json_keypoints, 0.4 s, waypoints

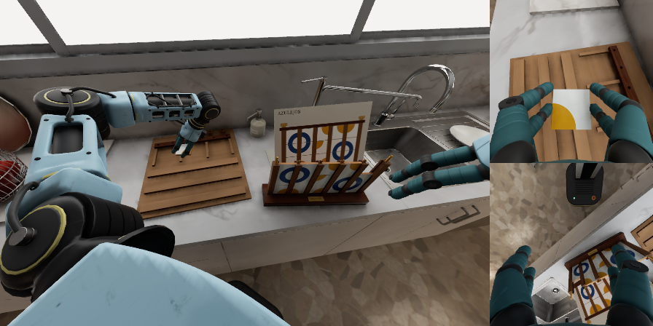R 379 -158 1307, 0 0 -100, 0 100 0, 112, tips 19 -66 131, 19 66 131, -19 66 131, -19 -66 131. L 396 509 1082, -33 52 -79, 84 55 0, 51, tips 18 34 131, 19 -33 131, -19 -35 131, -19 35 131. Base. Head 32 49. Camera 120 42 1531, 56 34 -75, 52 -85 0
{"right": {"points": [379.7, -157.5, 1426.7, 379.5, -223.4, 1306.8, 379.5, -91.7, 1306.7], "thumb": [18.6, -65.9, 131.2], "index": [18.6, 65.7, 131.2], "middle": [-18.6, 65.7, 131.2], "ring": [-18.6, -65.7, 131.2]}, "left": {"points": [436.4, 447.5, 1177.1, 426.2, 528.8, 1082.5, 366.7, 490.1, 1082.3], "thumb": [18.1, 33.9, 130.5], "index": [18.6, -33.3, 130.8], "middle": [-18.6, -35.4, 131.4], "ring": [-18.6, 35.2, 131.3]}, "base": [0.0, 0.0, 0.000], "head": [0.550, 0.849]}

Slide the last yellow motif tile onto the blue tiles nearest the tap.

{"right": {"points": [380.0, -157.8, 1426.6, 379.8, -223.6, 1306.5, 379.7, -91.9, 1306.6]}, "left": {"points": [436.7, 447.3, 1177.1, 426.6, 528.7, 1082.5, 366.7, 489.7, 1082.3], "thumb": [18.2, 34.1, 130.5], "index": [18.6, -33.6, 130.9], "middle": [-18.6, -12.4, 126.4], "ring": [-18.6, 12.2, 126.4]}, "base": [-2.5, 3.2, -0.019]}
